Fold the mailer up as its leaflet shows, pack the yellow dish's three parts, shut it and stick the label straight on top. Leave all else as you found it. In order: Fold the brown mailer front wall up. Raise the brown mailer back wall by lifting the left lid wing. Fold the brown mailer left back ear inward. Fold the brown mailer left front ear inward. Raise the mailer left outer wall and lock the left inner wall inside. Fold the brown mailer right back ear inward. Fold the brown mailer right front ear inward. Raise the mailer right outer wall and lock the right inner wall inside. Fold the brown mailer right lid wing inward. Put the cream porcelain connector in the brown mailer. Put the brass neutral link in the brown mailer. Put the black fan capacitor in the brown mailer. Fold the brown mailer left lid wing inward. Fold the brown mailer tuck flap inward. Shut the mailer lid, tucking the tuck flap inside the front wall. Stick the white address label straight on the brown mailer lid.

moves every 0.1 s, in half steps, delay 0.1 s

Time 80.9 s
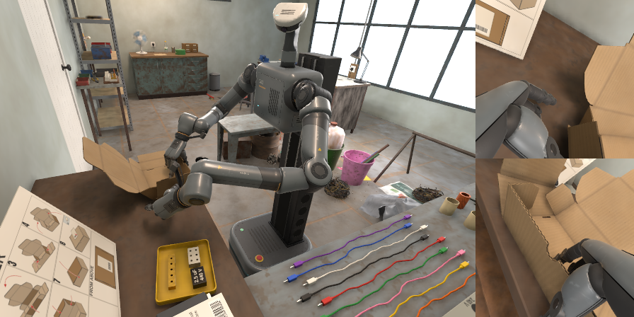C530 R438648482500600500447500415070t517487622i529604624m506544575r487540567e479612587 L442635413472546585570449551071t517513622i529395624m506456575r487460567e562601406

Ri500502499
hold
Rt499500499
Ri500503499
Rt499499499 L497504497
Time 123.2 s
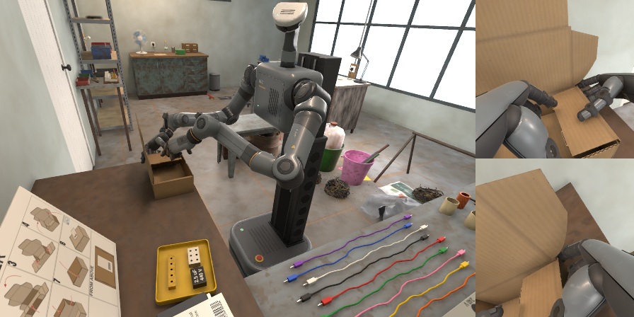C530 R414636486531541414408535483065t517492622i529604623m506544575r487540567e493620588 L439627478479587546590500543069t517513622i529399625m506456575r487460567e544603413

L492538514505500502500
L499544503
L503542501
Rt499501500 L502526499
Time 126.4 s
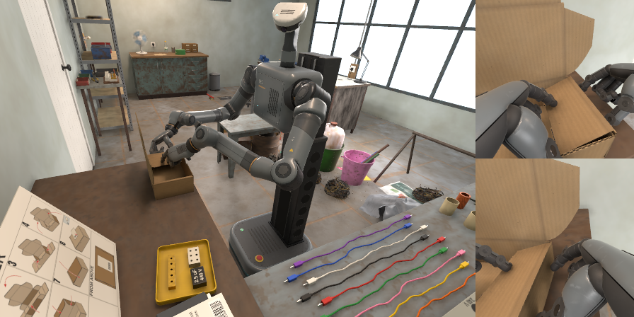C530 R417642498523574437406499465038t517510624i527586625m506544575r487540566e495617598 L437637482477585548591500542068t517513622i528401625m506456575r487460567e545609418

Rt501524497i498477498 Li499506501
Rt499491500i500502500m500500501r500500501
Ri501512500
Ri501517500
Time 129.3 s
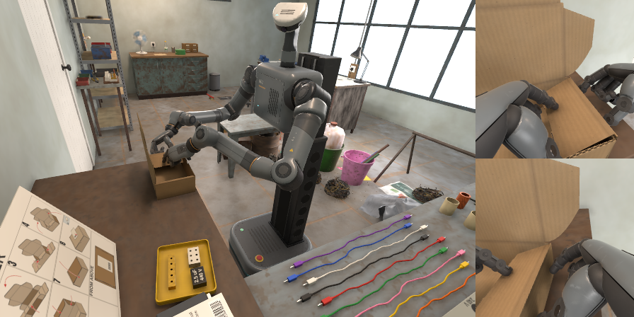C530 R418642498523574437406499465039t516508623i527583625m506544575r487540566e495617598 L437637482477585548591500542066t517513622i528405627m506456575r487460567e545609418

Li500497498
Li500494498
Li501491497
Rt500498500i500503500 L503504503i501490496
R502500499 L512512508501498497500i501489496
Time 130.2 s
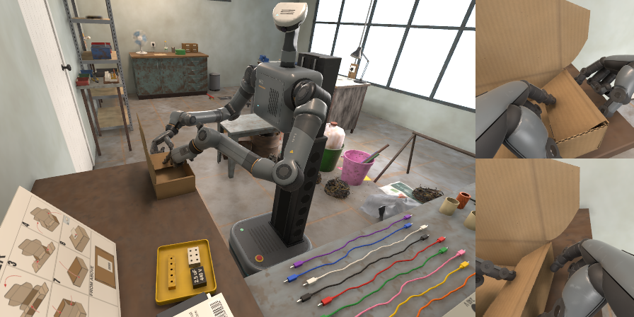C530 R418642497523574437406499465042t516506623i527587625m506544575r487540566e496618598 L440642485480585549590497543072t517513622i529392623m506456575r487460567e546611420

R504500499 L502524527e489504511
R504500499 L498522529502502495500i500499499e485504512
R506500498i500499500 L495516526i500499500
R504500494 L492508520i500501500
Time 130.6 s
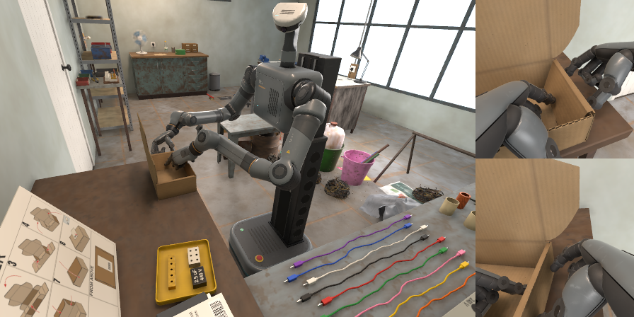C530 R419642498523574437406499465042t516507623i527587625m506544575r487540566e496618598 L440646490482585550590493543072t517513622i529392623m506456575r487460567e544612422

R507500489 L492504520
R509500484 L492506524i500503501
R509500479i500497501 L490506529
R512500476t503502501i500495501 L488506532i499505502
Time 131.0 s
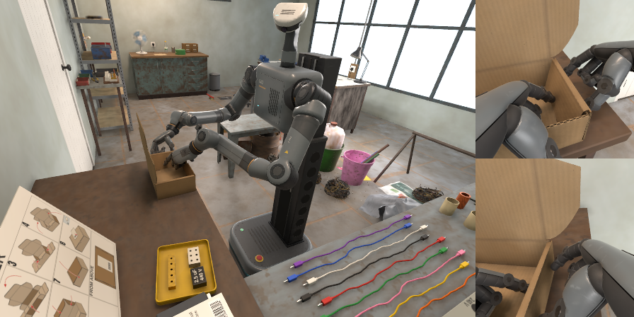C530 R418642498522575438406500466043t514508623i528590625m506544575r487540566e496618598 L439646492480585549588494546073t517513622i530390622m506456575r487459567e543613425

R516500473497496499500t504506501i499490501m500500498r500500498 L491506533i499507502
Rt505510501i499485500m500500497r500500497 Li499508503r500501500
R513502478t506516499i499479499m500500497 Li499509503
Rt505516499i498479499m500500497r500500497 Li499509503
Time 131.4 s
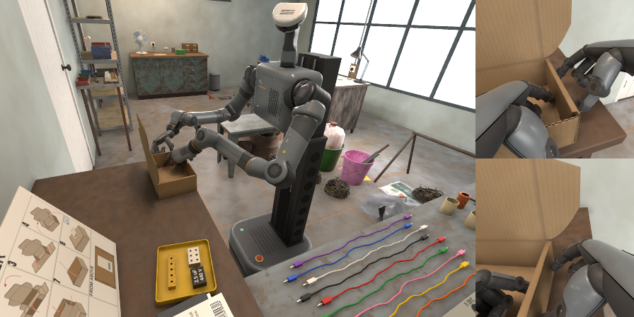C530 R419642497522575438406500466038t512511624i527588625m506544572r487540564e496618597 L438647494480585549588494547073t517513622i529391622m506456575r487460567e541614427

Rt505509500i499484499m500500497r500500497 Li499510503
Rt504499500i500492499m500500497 Li499510503
Rt504495501i500496500m500500497r500500497 Li499511503
R508502488t503492501i500499500m500500497 L500500511i499512503
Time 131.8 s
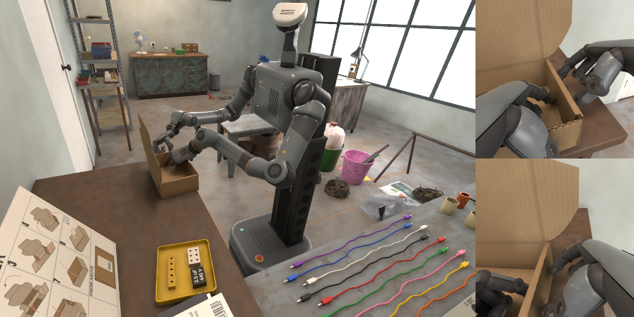C530 R419642497522575438406500467025t514521623i527580625m506544569r487540561e496619597 L438647494480585549588494547071t517513622i529395623m506456575r487460567e541614427

R506502498t503491501i500501500m500500497r500501498 L505500502i499512503
R500502506t503491501i500503500m500500499r500501500 L509500495i499511503
R495502515t502493500i500505500m500500502r500501502 L510500486i499510502
R489488521492498496500t501495500m500500504r500500503 L506500483
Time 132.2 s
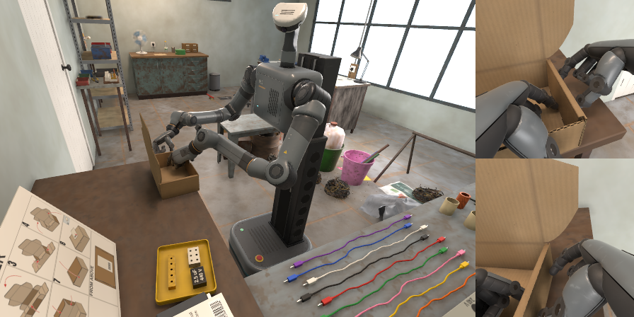C530 R419642498523574437406500465035t516511624i527582625m506544566r487541560e496618599 L439647492482585550590493544065t517513622i528407627m506456575r487460567e543614425

R486468526478494491500t500496500i500503500m500499508r500499507 Li500494499
R488456515467492487500t500496500i500503500m500500506 Li501488497
R495470504478494491500i500503500m500500505 Li501488497
R499488498492498496500
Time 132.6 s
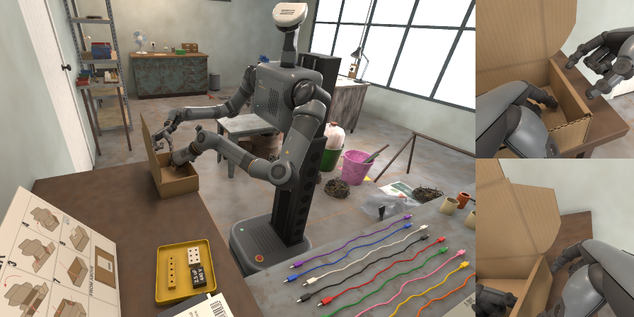C530 R417635501531561427408500461040t516507624i527585625m506543574r487540566e495615602 L440647492483585551590493543068t517513622i528400625m506456575r487460567e544613424

Rm500500501 L501500497
hold
hold
R501490497492498496500
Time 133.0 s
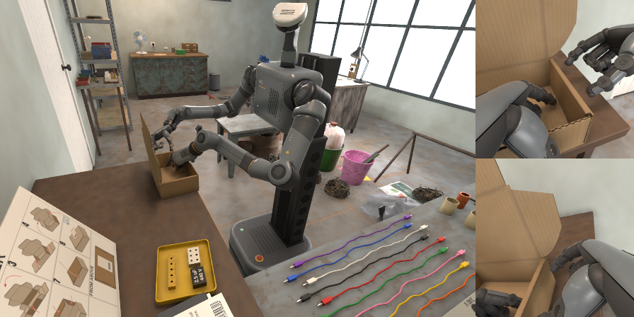C530 R417634501532560427408501461042t516506624i527586625m506543575r487540566e495615602 L440647491483585551590493543071t517513622i529395624m506456575r487460567e544613424

R504480494485496495500 L498500501
R504476492483496494500
R505478490483496494500
R511482477483498494500
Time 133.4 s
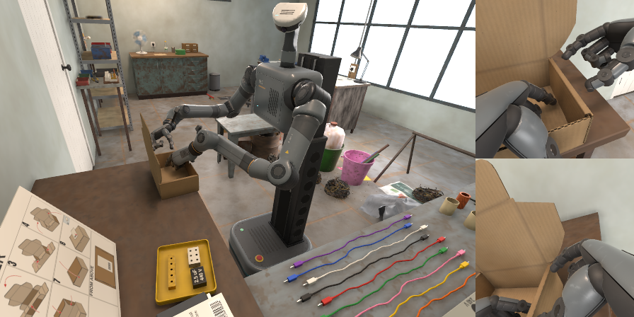C530 R418630499536551422409500459042t516506624i527586625m506543575r487540566e495615602 L439647491483585551590493543071t517513622i529395624m506456575r487460567e543613424

R516490464487498494500
R518502463492498496500
R514512469
R508516482
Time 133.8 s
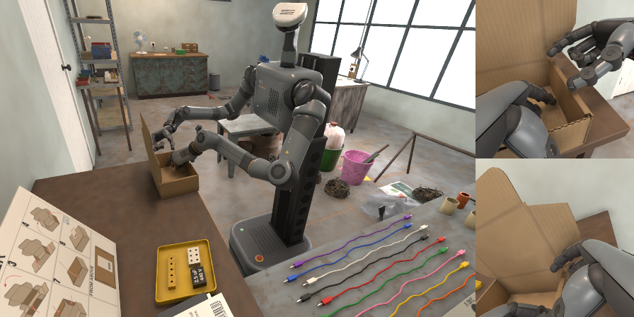C530 R421629492539544419410500457042t516506624i527586625m506543575r487540566e495617599 L439647491483585551590493543071t517513622i529395624m506456575r487460567e543613424

R504518492
R500520500
R501518502
R501520502
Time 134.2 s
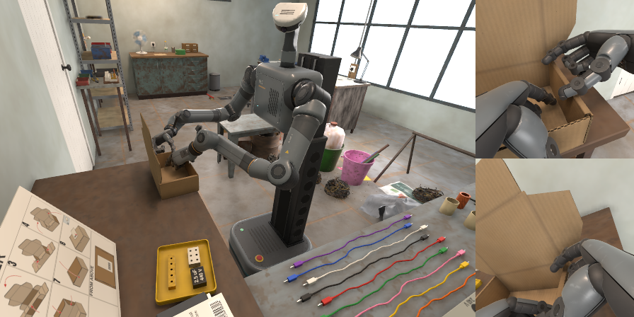C530 R422632491539543418410500457042t519506624i527586625m506543575r487540566e496619597 L439647491483585551590493543071t517513622i529395624m506456575r487460567e543613424

R500524500
Rt495501500
hold
Rt492501499
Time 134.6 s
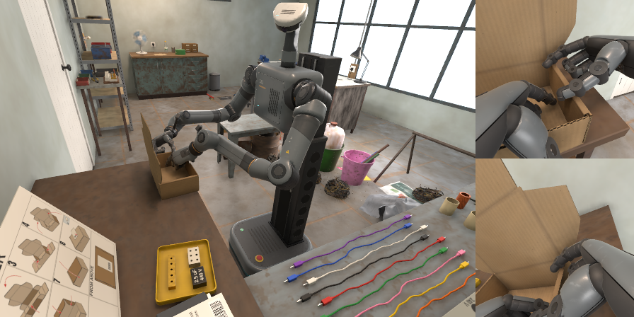C530 R422634491539543419410500457042t524506624i527586625m506543575r487540566e496619597 L440647491483585551590493543071t517513622i529395624m506456575r487460567e543613424

Rt491501499
R500498500t489501499
R500484500t488500500
R500474500t488500499
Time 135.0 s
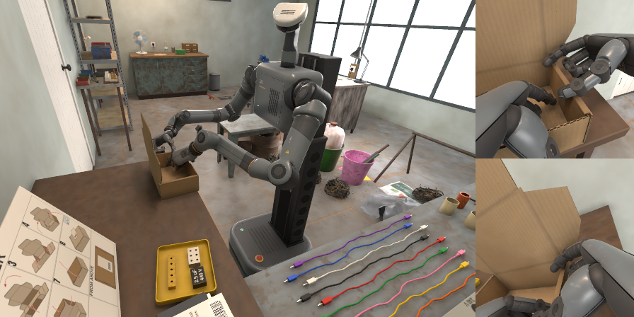C530 R422633491539543419410501457041t519507623i527586625m506543575r487540566e496619597 L440647491483585551590493543071t517513622i529395624m506456575r487460567e543613424

R501470502
R501478502t499500500
Rt505500501
Rt506500501
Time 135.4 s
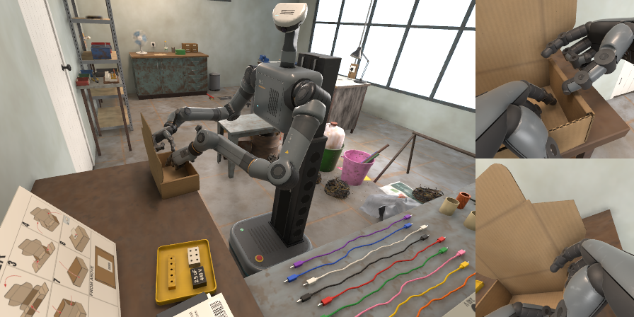C530 R422628491539544419410500457042t511507623i527586625m506543575r487540566e495618598 L439647491483585551590493543071t517513622i529395624m506456575r487460567e543613424

hold
Rt502500500
hold
R502498499
R503496501
hold
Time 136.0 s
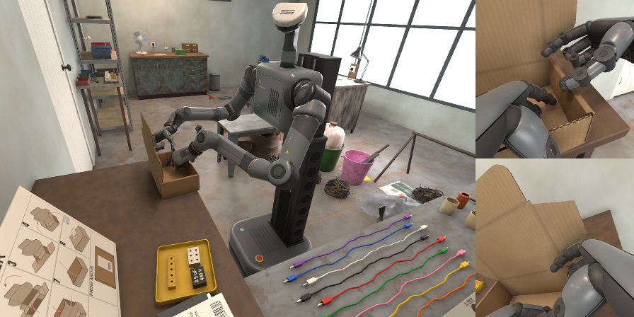C530 R422628491539543419410500457041t516507623i527586625m506543575r487540566e495618598 L439647491483585551590493543071t517513622i529395624m506456575r487460567e543613424

hold
R500498504t500499500i500499500 L503500497497500499500
R486484525t500504500i499495500 L512496476483506496500
R466470547 L521490454469510492500
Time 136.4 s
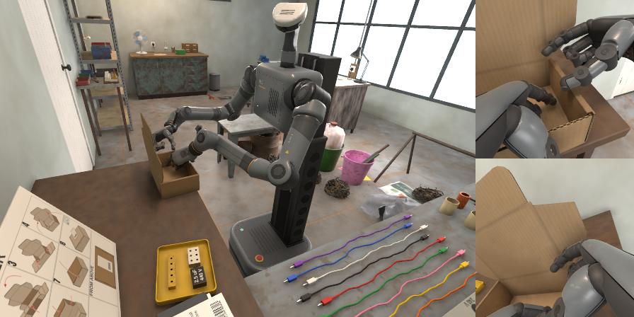C530 R422627491539543419410500457042t516507623i527586625m506543575r487540566e496618598 L440647491483585550590493543071t517513622i529395624m506456575r487460567e543613424

R453468564i499495500 L525488446464512488500
R445474570499496498500t501503500 L527492445462514489500
R430478558494488496500t500503500i500498500 L527494445462514489500
R421478536486480492500t500499500 L524500450464510488500e490466474
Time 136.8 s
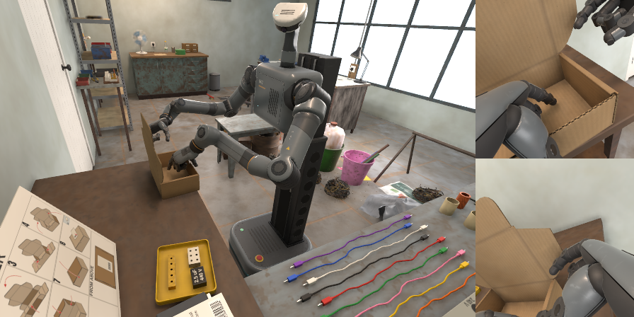C530 R413621504540543419410500456035t517511623i527580625m506543575r487540566e491613602 L445645479493596528593496536071t517513622i529395624m506456575r487460567e542606417

R430482496487482494500t500504500i499494499m500500499r500500499 L518514461471506490500e490476485
R450492463492488496500t500501500i500499500m500501500r500500501 L511526477480504492500
R491498448t500504500i500497500r500500501 L510530486485502495500
R522498451t500501500i500503500 L508528493488502496500
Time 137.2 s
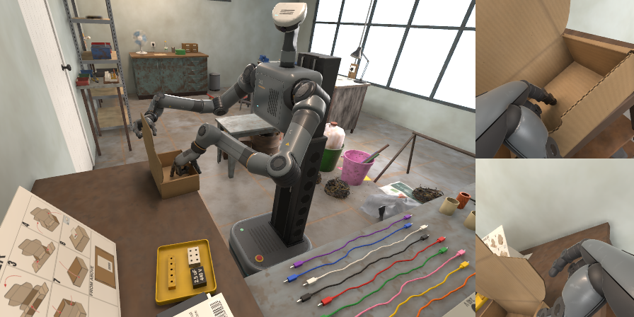C530 R399617504551535421416500445030t517513623i526576624m506544575r487540566e477608591 L450648470502600507595496532071t517513622i529395624m506456575r487460567e541601413

R525500469t500500501i500502500 L507520495
Rt500499500m500499500
hold
Li499505502
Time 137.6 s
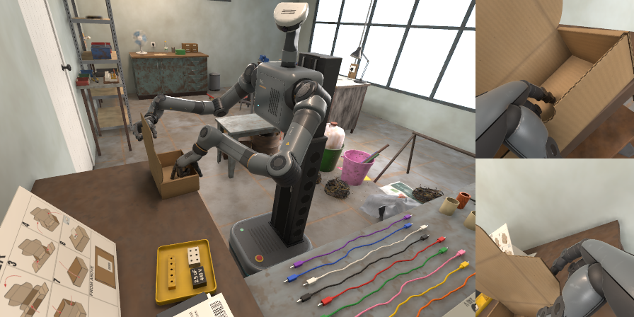C530 R402617498551535421416500445031t517514624i526579625m506544575r487540567e478610589 L451650470501600501595499530073t517513622i529392623m506456575r487460567e540602414

L502516495500498494500
hold
Li499505502
R495504498
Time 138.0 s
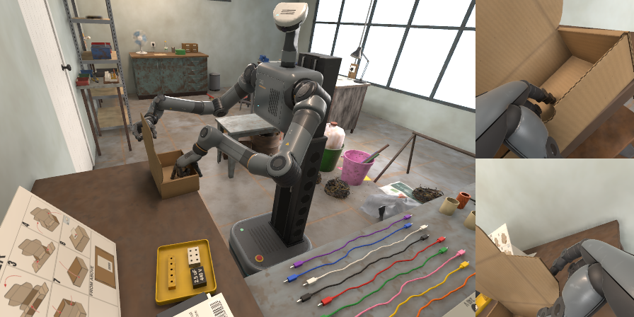C530 R402617498551535421416500445031t517513624i526579625m506543575r487540567e478610590 L451650470500600501595499530072t517513622i529392623m506456575r487460567e540602414

Li499506502
hold
hold
R524502506500502500500 Li499506502
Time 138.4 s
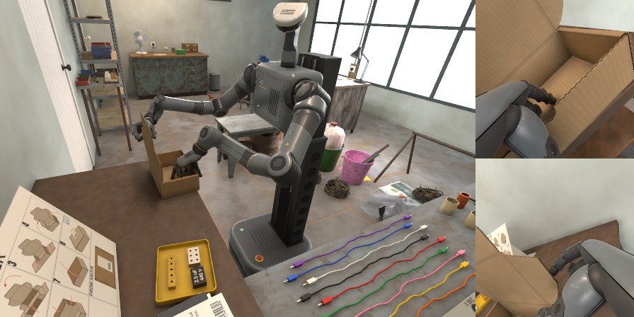C530 R402617498551535421416500445031t517513624i526579625m506543575r487540567e478610589 L451650470500600501595500530072t517513622i529393623m506456575r487460567e540602414

R549506516501506502500 Li499507502
R558510519501510504500
R558512513502512506500
R557512494502516512500 Li499507502
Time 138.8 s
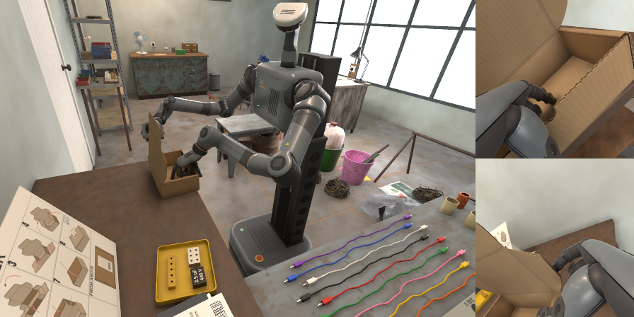C530 R413619501544537418413498452032t517513624i527582625m506543575r487540567e490614599 L450650470500600501595500530072t517513622i529393623m506456575r487460567e540602414

R555508475500518517500
R545504455497516520500i500496500 Li499507502
R534500443496516525500 Li499508502
R519500435497514527500 Li499509502
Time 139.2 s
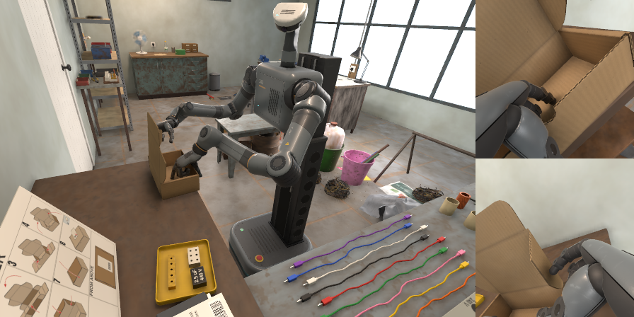C530 R421620496529541413408486463032t517513623i527580625m506543575r487540567e499617602 L451650469500600501595500531072t517513622i529394623m506456575r487460567e540602414

R506502431496514529500i500497500 Li499510503
R494508432495514532500 Li499512503
R484514435497514533500 Li498514504
R476518441499514530500i500501501 Li498515504
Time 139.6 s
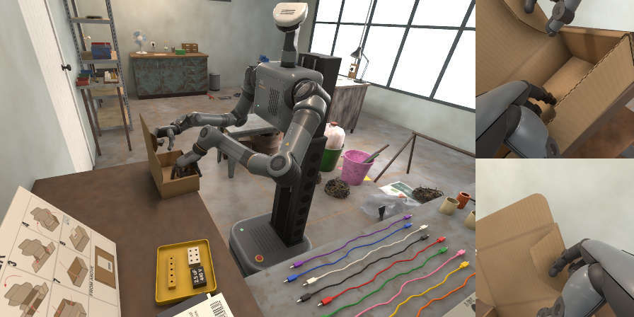C530 R422621483510542410410464474030t517513623i526576625m506543575r487540567e505624592 L450650469500600501595500531071t517513622i529394623m506456575r487460567e540602414

R470520449497512527500i500502501 Li498516504
R480514469497506516500i500503500
R495506491500502504500i500504500 Lt500499500
R523502521503498490500i500505500
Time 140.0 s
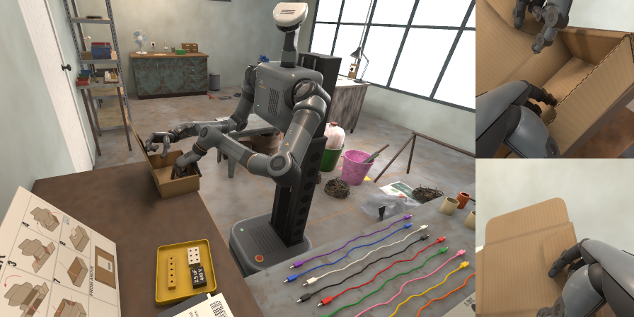C530 R417623475497540409416450480029t517513623i526575625m506543575r487540567e506627582 L450650469500600501595500531071t517513622i529396624m506456575r487460567e540602414

R543498548502492478500i500506500
R536492568504484464500
R512488579506478453500
R480486578508474452500e434438586
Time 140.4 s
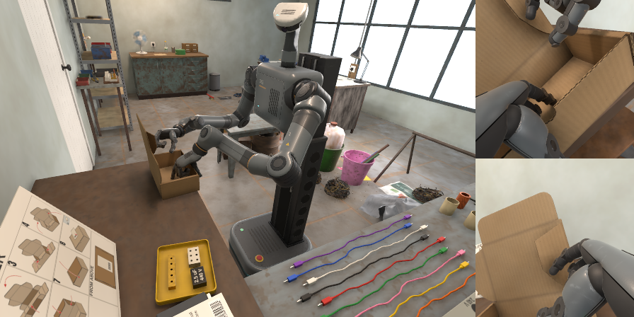C530 R425622486512542410410467473032t517513623i527581625m506543575r487540567e509625592 L450650469500600501595500531070t517513622i529396624m506456575r487460567e540602414

R462486570506474459500i500499500
R469486542502484476500i500498500
R488492513501494491500
R498498501 Lt501499500
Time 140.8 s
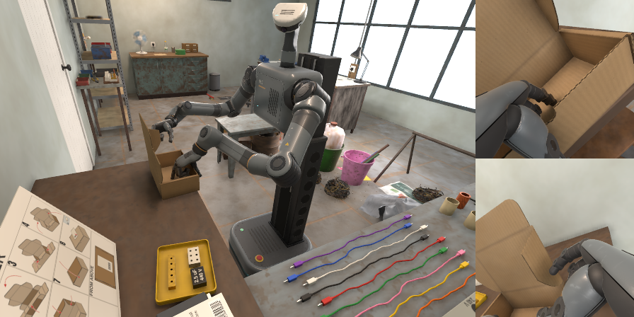C530 R420620498534540415409490459032t517513623i527580625m506543575r487540567e496615604 L450650469499600501595500531070t517513622i529397624m506456575r487460567e541602414

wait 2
Lt500499500
Lt500501499
Lt499502498
Lt499503498
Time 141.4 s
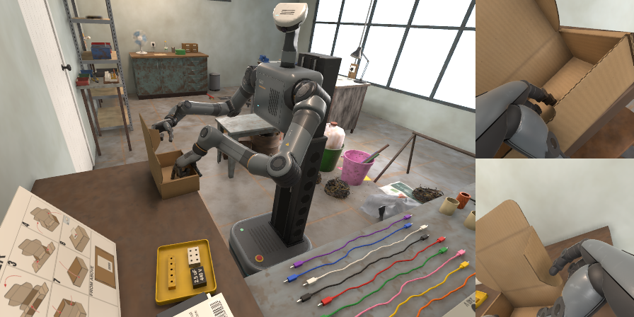C530 R420619498535540415409491459032t517513623i527579625m506543575r487540567e496614604 L450650469499600501595500531074t517517619i529396624m506456575r487460567e541602414

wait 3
R492496524509496501500t500498500i500502500 L504496492501500491500t500495503
R486490548516494503500t500492500i501507500 L504470488501502491500t500493504i499513502
R483486558518492504500t500487500i501513500 L503432490t500493504i499512500e489470483
R484486559520492503500t500483500i501516500 L505402492e486462480
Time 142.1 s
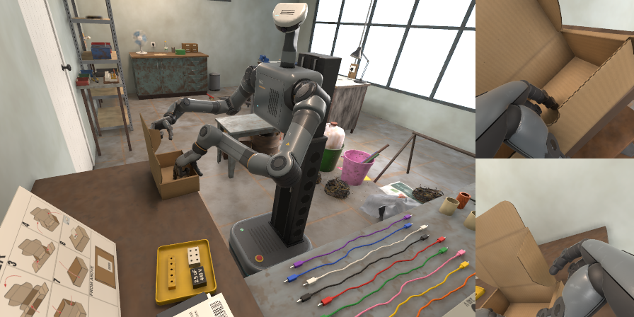C530 R418618505536547419411493456038t517509624i527584625m506543575r487540567e494610609 L451645468502600501595498530063t517512622i528409627m506456575r487460567e540599411

R484484559520492503500t500485500i501513501 L514394480i499506499e497460474
R485486557520490503500t500486498i501510500 L523404464499502498500t500494502i500501500e513460467
R484486555520490503500i501508498 L538436435t500481503i499512499m500500497r500500498e550462456
R485486552518492502500 L549470409500502500500t500496500i500503499m500500499r500499500e587462446
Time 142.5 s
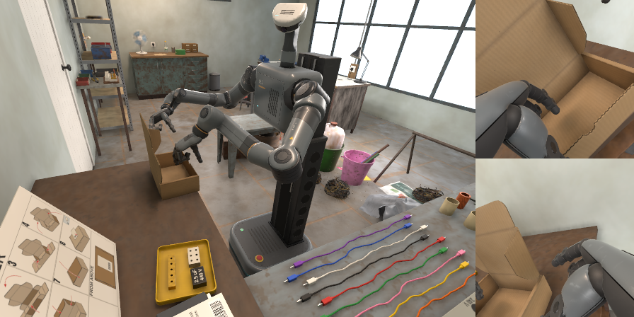C530 R415616516539558429414497450064t516491623i528601625m506543575r487540567e491604613 L454626463503600501596497529056t517508623i527415625m506456575r487460567e541592407

R491492533511496502500 L555490396500502500500t500496499i500502500m500500501r500500501
L556492394500504500500t500496498i500497500r500500501
L550496394t500492499m500500501
L541500391t500495500i500502500
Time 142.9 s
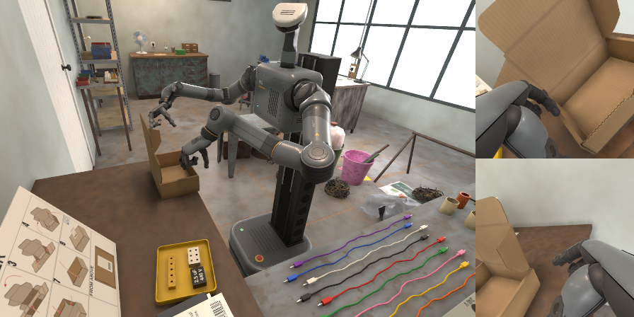C530 R413615524541565435415500447069t516487622i529601625m506543575r487540567e489600615 L467621439503600501596497527042t517496624i527419625m506456575r487460567e569579395

L525504388t500489500i499514498m500500498r500500498e579430488
L512510384498496501500t500499500i500499500m500500499r500500501e560440495
L507514382i500497500m500500501r500500501e542450499
L505514383500496500500t500501500i501492501m500500501r500500501
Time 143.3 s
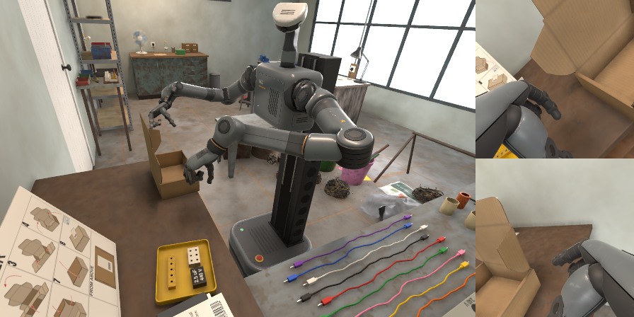C530 R413615524541564435415500447069t516487622i529601625m506543575r487540567e489599615 L472622418503600501596497528030t517488624i526426624m506456574r487460566e580569394

L505512383499496503500
L505512383499494503500
L505512383
L505512383499496503500
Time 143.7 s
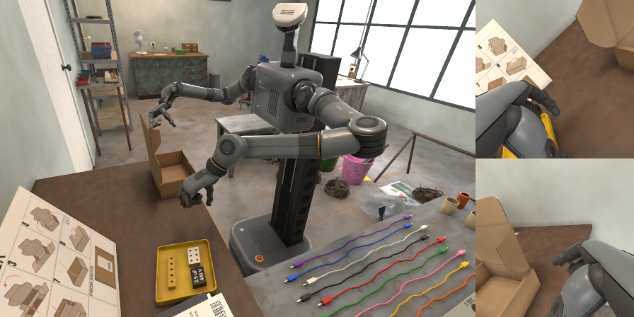C530 R413615524541564435415500447069t516487622i529601625m506543575r487540567e489600615 L474626389502600501595498531035t517489624i527418625m506456575r487460567e586561394

L505514383499496503500
L505514383498494501500
L505512383498494501500
L504512392499496503500
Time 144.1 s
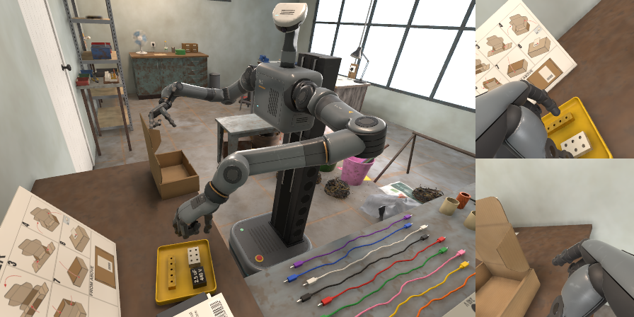C530 R413615524541564435415500447069t516487622i529601625m506543575r487540567e489600615 L475628367501600501594499534035t517489624i527418625m506456575r487460567e584562394

L503508433
L502502478
hold
hold
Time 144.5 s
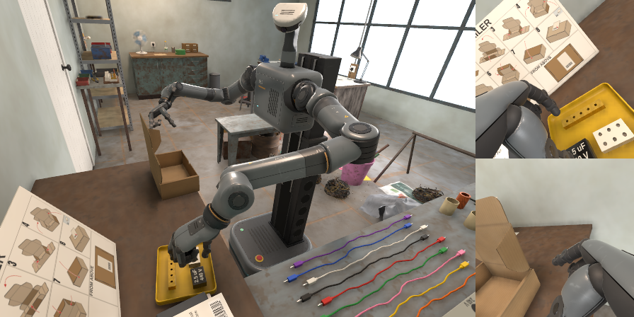C530 R412615524541565435415500447069t516487622i529601625m506543575r487540567e489600615 L476630352500600501594500535035t517489624i527418625m506456575r487460567e581565393

hold
hold
hold
R502498499
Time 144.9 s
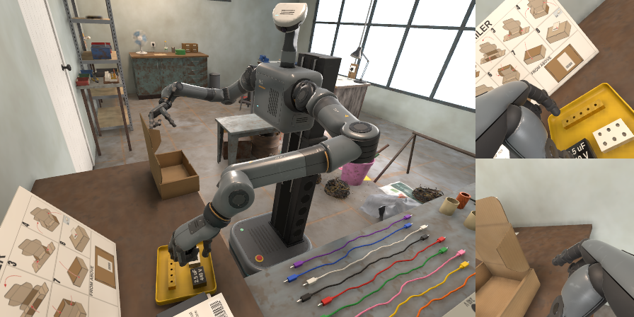C530 R412615524541564435415500447069t516487622i529601625m506543575r487540567e489600615 L476630352500600500594500535035t517489624i527418625m506456575r487460567e581565393

hold
R501500502
hold
hold
L497506531500496500500t500498500i500501500
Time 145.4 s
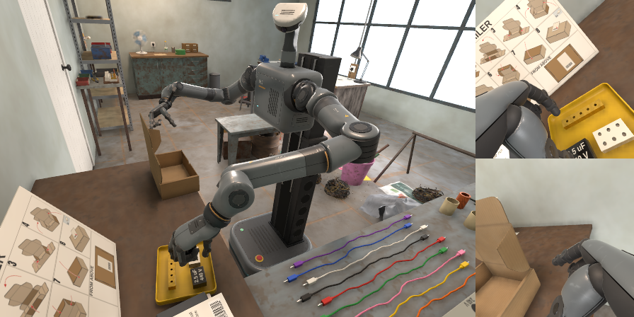C530 R413615524541564435415500447069t516487622i529601625m506543575r487540567e489600616 L476630352500600500594500535035t517489624i527418625m506456575r487460567e581565393

L494514560500494500500t500492499i499507499m500500499r500500499
L495522568500494500500t500497500i500502500m500500501r500500499
L496532557500494500500t500495500i500505500m500500499
L496552536t500501500i500500501m500500501r500500501
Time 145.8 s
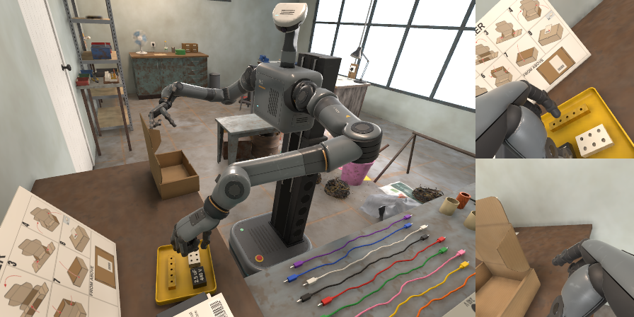C530 R413615524541564435415500447069t516487622i529601625m506543575r487540567e489600616 L475632362500600500592500539028t517484623i526423625m506456575r487460566e583566394

L499564513r500500501e495532504
L500554500i500499500e493524503
L500536500
L500526500
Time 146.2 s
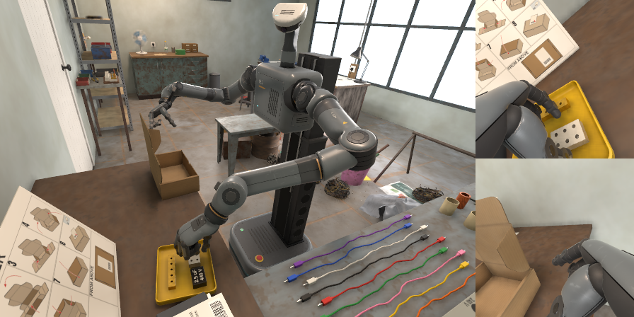C530 R413615524541564435415500447069t516487622i529601625m506543575r487540567e489600616 L475644366500600500592500540029t517485623i526423626m506456575r487460567e582572394

L500524500m500500499
L500516500
hold
hold
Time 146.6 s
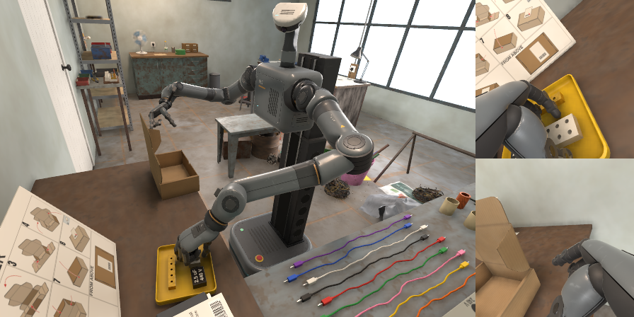C530 R413615524541564435415500447069t516487622i529601625m506543575r487540567e489599616 L475649366500600500592500540029t517486623i526423625m506456575r487460567e582575395

Lt500495500i500505500
hold
Li500506500
Lt500496500i500506500
Lt500496500i500506500
